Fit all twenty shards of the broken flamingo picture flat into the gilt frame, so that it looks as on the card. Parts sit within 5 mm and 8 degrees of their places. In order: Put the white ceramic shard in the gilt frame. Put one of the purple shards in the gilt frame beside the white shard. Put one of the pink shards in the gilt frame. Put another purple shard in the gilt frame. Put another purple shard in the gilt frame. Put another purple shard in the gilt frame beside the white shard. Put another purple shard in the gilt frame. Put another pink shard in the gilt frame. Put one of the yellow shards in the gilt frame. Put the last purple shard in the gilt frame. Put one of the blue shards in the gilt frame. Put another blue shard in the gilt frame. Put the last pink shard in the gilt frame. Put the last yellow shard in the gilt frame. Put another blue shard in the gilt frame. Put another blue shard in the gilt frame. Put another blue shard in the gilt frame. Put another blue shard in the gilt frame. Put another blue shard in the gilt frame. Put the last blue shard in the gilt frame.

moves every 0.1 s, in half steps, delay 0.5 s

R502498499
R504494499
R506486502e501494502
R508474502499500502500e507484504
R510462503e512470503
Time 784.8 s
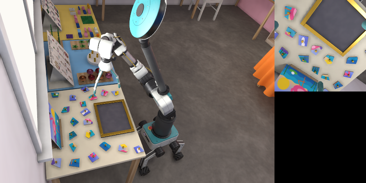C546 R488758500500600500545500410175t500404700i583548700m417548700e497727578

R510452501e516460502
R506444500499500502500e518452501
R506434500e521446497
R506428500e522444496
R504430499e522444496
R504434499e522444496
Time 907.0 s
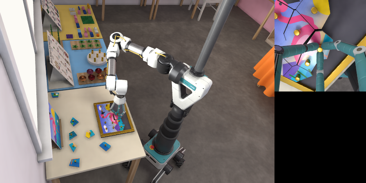C546 R515822492500600500593500538008t500490699i508504699m490505700e503723575

R502508501
R502514499
R499512496
R496508493
R495504495
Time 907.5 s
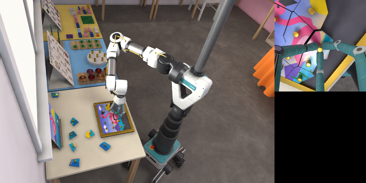C546 R515822492500600500595500531008t500490699i508504699m490505700e503723575

hold
hold
hold
Rt500504499i495498498m506496498
Rt500499500i500499500m501500500
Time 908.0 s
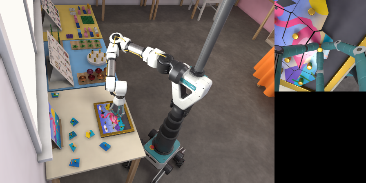C546 R515824492500600500596500530008t500490699i508504699m490505700e502724574

Ri501500500m499500500
Rt500498500i501501500m499500500
Rt500498500i502501500m498501500
Rt500498500
Rm498501500
Rt500499500i502501500m499500500
Rt500496500i504503500m498501500
R502494499
R502486499
R502470499
R501462496
R494464490
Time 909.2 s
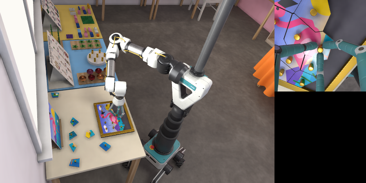C546 R514825491500600500595500530015t500487699i511506700m487507700e502724574

R479474478
R460486458
R437492435e469502446
R416498413500502500500e460504427
R397498398e456502411
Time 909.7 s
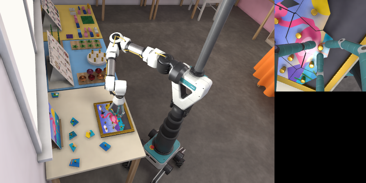C546 R514822491500600500595500530021t500483699i515509700m485508700e503723575

R389498389499502502500
R388496387
R388496387
R398502396
R412512412
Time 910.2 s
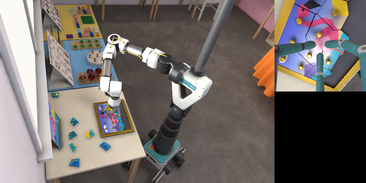C546 R505819482501600500596499530022t500483699i515509700m485508700e498724567

R435520435
R458522457
R478518475
hold
hold
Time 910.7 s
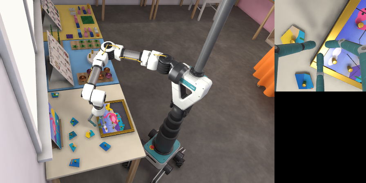C546 R481819459501600501596499529022t500483699i515509700m485508700e489725545

hold
hold
hold
hold
hold
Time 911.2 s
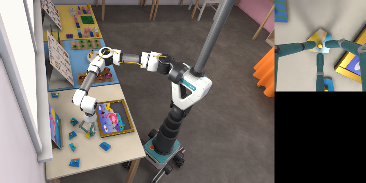C546 R471823450500600500596500529022t500483699i515509700m485508700e488728535

R503498503
hold
hold
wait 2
R502506499
R502514499
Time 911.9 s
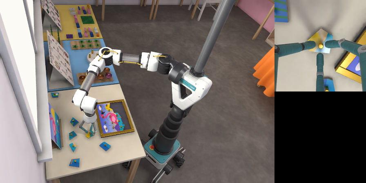C546 R471823450500600500596500529022t500483699i515509700m485508700e488728535

R502522499e500504494
R502522501t500502501i497498500m504498500
R502516501t500504501i495497500m506497500
R502508501t500505500
Rt500506500i495497500m506497500
Rt500506500i495497500m502499500
Rt500506499i499500499m501499499
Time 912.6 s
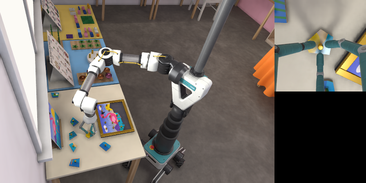C546 R471825450500600500596500529022t500483699i515509700m485508700e488729535

Rt500504498i494497497m507496497
Rt500507496i489494495m513493495
Rt500507497i487492495m514492495
R504488501m513493495
R504472501m512494495
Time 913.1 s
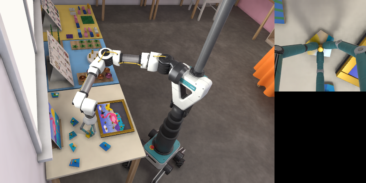C546 R471828450500600500596500529010t500489700i510506700m491505701e488729534

R505456503t500508497i489494496
R509448511
R519450528
R531456554
R546466583
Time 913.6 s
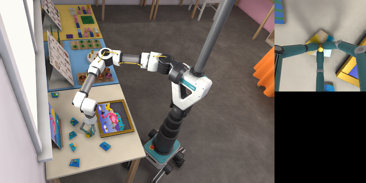C546 R471828450500600500596500529008t500490699i510505699m492504700e488729534

R561478612500498500500
R572490631501496498500
R578496641501496498500
R579496644502496499500
R579496644502496499500
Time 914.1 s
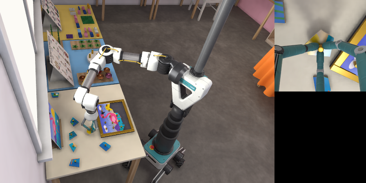C546 R473820453500600500596500529008t500490699i510506700m492505700e488726540

R581496644502496499500
R581498644501496498500
R574498634e605478626
R563496612501496498500e597482601
R548500583e579488575
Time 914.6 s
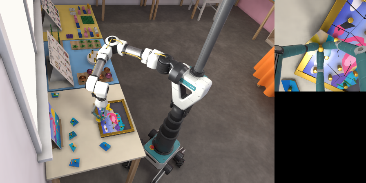C546 R487817479499600499595501531008t500490699i510506700m492505700e497723566

R531508554
R521520530
R511528513
R505526505502500501500i488494495
hold
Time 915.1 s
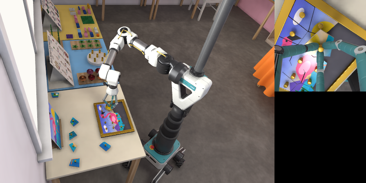C546 R503817507500600500594500533008t500490699i510506700m492505700e517719592

R504506501
hold
hold
hold
hold
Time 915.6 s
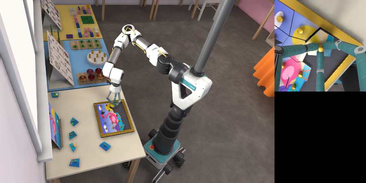C546 R507821515500600500594500534008t500490699i510506700m492505700e522718597

hold
R501498498
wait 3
Rt500507498m513495495
hold
hold
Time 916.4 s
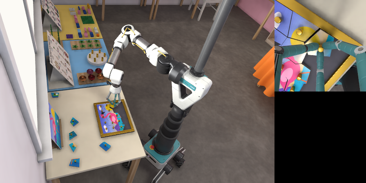C546 R507822515500600501594500534008t500490699i510506699m492505700e522718596

R503498497
R505500495
R505502495
R505506497
R502510501i487495495
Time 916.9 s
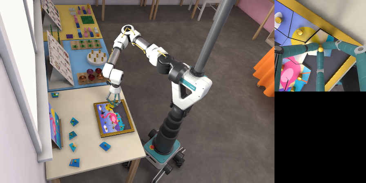C546 R506822515500600501594500534008t500490699i510506699m492505700e522718596

R502514501
R500514500
R498510499
hold
Rt500505499i491496497m510496497
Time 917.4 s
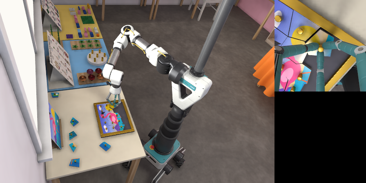C546 R507823514500600501594500534008t500490699i510506699m492505700e521718595

Rt500502499i497499499m503499499
R502496501t500499500i501500500m499500500
Rt500499500i501501500m499501500
Rt500498500i501501500m499501500
Rt500497500i502501500m498501500
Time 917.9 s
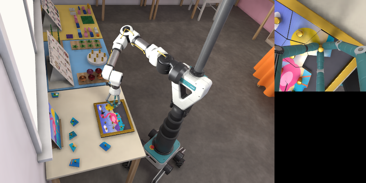C546 R506825514500600501594500534008t500490699i510506700m492505700e520719595

hold
Rm497501500
hold
R502488499t500497500i502501500m497502499
R502472499
R501462496500502500500t500497500
R496460491500504500500
R486470474500508500500
R474482451500514500500
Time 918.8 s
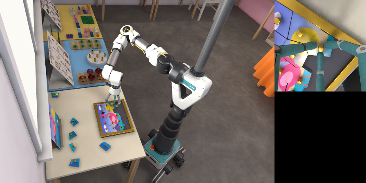C546 R506825514500600500594500534016t500486699i513508700m487507700e520718595

R456492424499520502500
R440496399500526500500
R429496381500532500500
R423498371500534500500
R423498369499536502500e421512379
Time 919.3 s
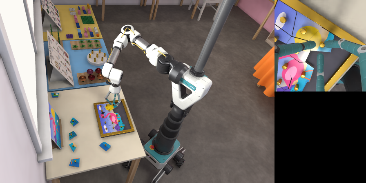C546 R506820513500600500595500533022t500483699i515509700m485509699e521718595

R422498367499536502500
R421496369499536502500
R421496369499534502500
R423496369499534502500
R423496369497534503500
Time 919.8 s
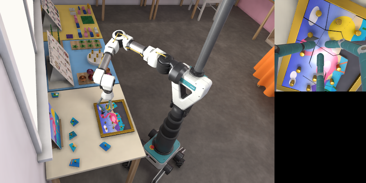C546 R494819496501600501599499517022t500483699i515509700m485509699e504722578

R423496369497536503500
R423498371499536502500
R421498369499536502500e487510356
R421498369499536502500
R429502379499532504500
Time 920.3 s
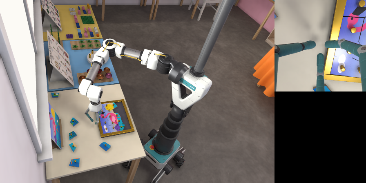C546 R476819467501600501599499489022t500483699i515509700m485509699e491724551

R440510399499528504500
R456518426499520504500
R472522451498514501500
R485516473
R495508488
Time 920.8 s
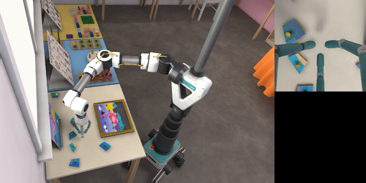C546 R461819443501600501594499467022t500483699i515509700m485509699e486727522

hold
R502500499499500502500
hold
R504498501
R504498501
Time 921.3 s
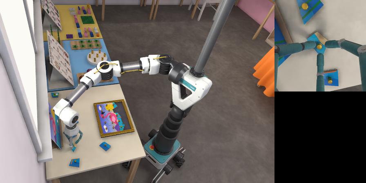C546 R449823425501600500587499451022t500483699i515509700m485509699e489731503

R504506501
R502514501
R504520501
R502520501t500503500i497498500m502498500
R504514501t500505500i495497500m504497500
R502508501
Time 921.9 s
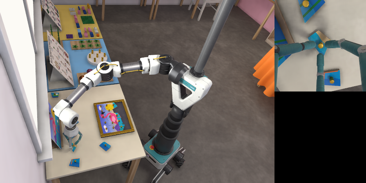C546 R449823424500600500587500451022t500483699i515509700m485509699e489731502

Rt500505500i495497499m504498500
Rt500505500i495497499m504498500
Rt500505500i499499500m504498500
Rt500502499i496498499m503498499
Rt500506497i491494496m508495496
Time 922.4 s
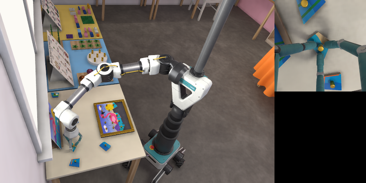C546 R449827424500600500587500451019t500484699i513508700m486508699e489733501

Rt500505497i491495496
Ri492495497m507496497
Ri493496497
R504496501
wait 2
R504496501
hold
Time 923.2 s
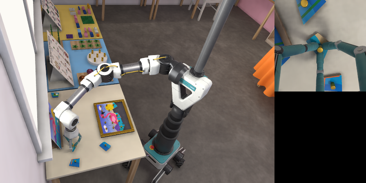C546 R448828424500600500587500451008t500490699i509505699m490505699e489733501

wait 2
R504480501
R503464503
R508450508499494502500
R514446516500486500500
R530452535500468500500
R543460555500450500500
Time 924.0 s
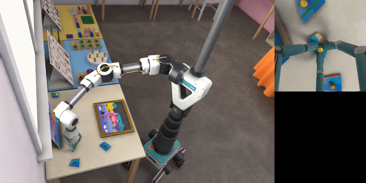C546 R449828424500600500587500451008t500490699i509505699m490505699e489733502

R564472579500426500500
R579484600502408501500
R590492613502396499500
R594496619502392499500i492496497m508496497
R594496619501390498500t500506498i491496496m510495496e514488626
